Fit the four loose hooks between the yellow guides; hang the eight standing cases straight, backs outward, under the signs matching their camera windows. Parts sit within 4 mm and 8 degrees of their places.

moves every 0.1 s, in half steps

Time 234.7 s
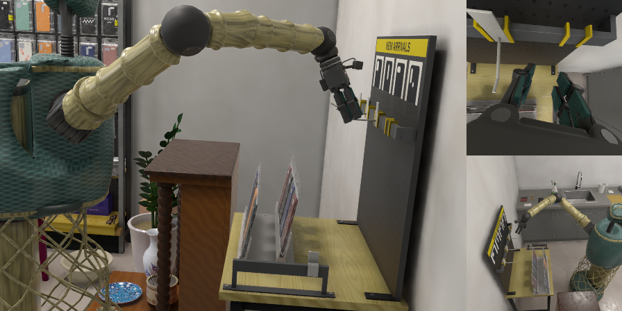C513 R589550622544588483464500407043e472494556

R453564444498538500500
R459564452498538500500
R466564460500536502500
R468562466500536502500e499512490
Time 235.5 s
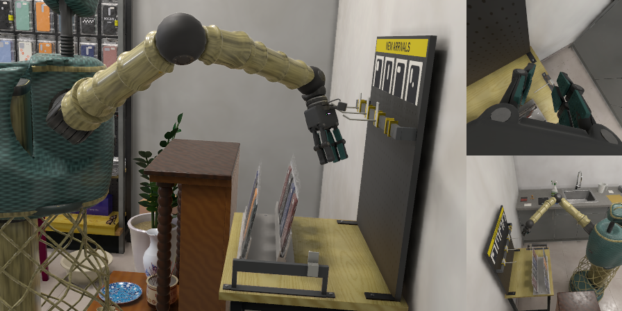C513 R576577605529588463422500438043e470499550

R477566475498538500500e516516505
R477570475498536500500
R479574479500536500500
R481578481500536500500e525524511
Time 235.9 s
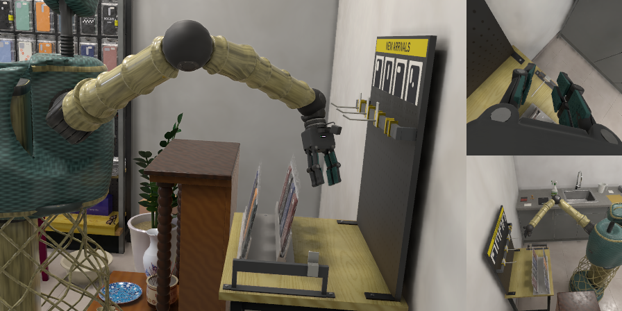C513 R570595599517588455406500466043e474503551

R481586481500536500500e529532510
R483594481500536500500e529534510
R483598483500534500500e531538512
R485602489500530500500e533540516
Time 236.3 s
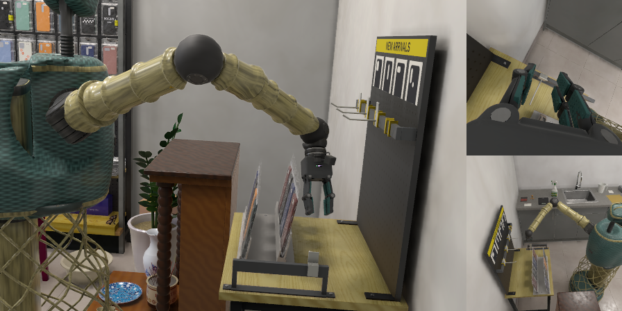C513 R567616595504587452400500492043e480510554

R490598493500524500500e533540518
R494590494500520500500e531540516
R494572498500516500500e525534515
R496548500500510500500e517524511
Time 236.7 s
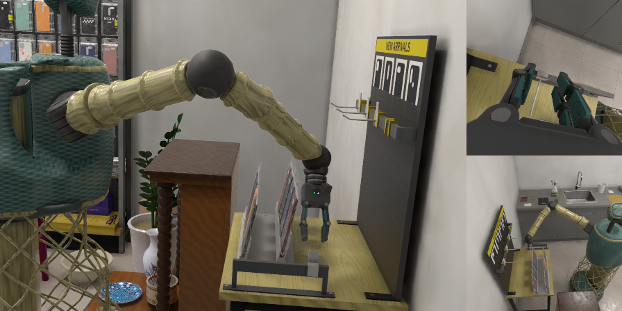C513 R565635594496587451400500507043e487519558

R498524500
R498508502
hold
hold
hold
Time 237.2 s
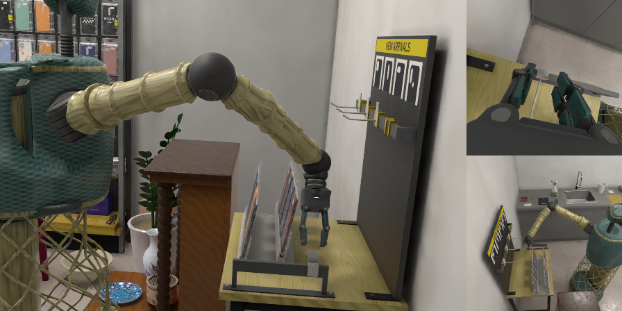C513 R565637594496587451400500507043e488521559

R498508500
R498520502
R498534502
R500540502
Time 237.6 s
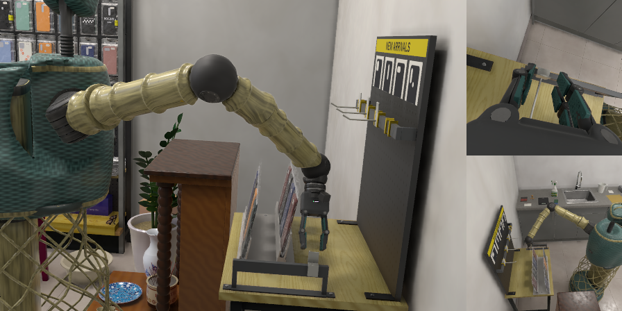C513 R565641594496587451400500507043e490522560

R500534502e510520503
R498524502
R498512500
hold
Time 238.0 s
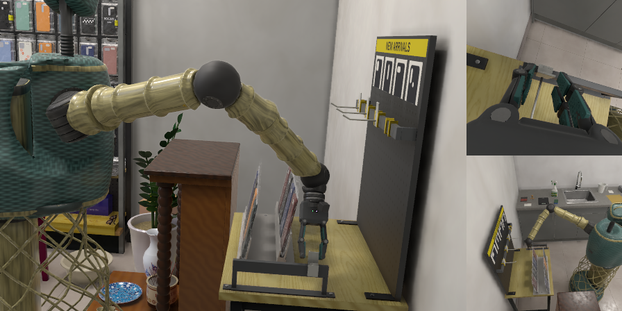C513 R565647594496587451400500507043e491525561

hold
R498498502500500500477
hold
hold
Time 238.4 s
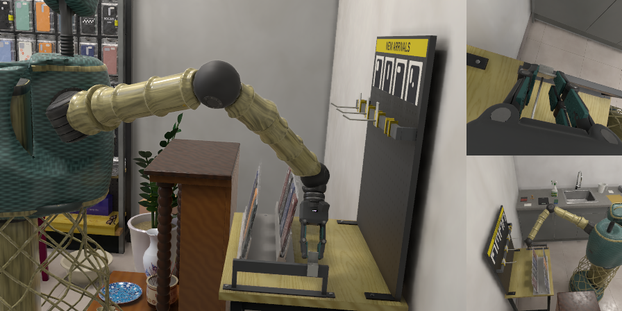C513 R565647594496587451400500507029e491525561

hold
hold
R500486500
R500470500
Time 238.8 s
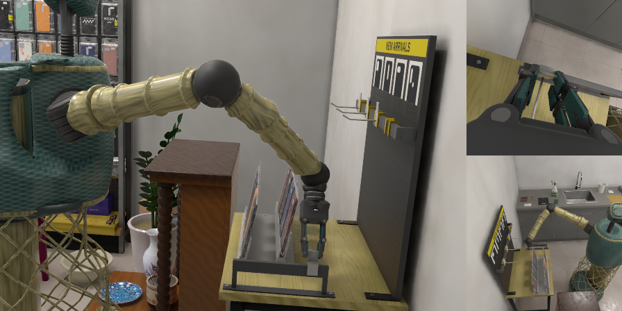C513 R565646594496587451400500507029e491525561

R498448502
R498430504500498500500e479470485
R502412506500490500500e473466481
R508402508500482500500e469458482
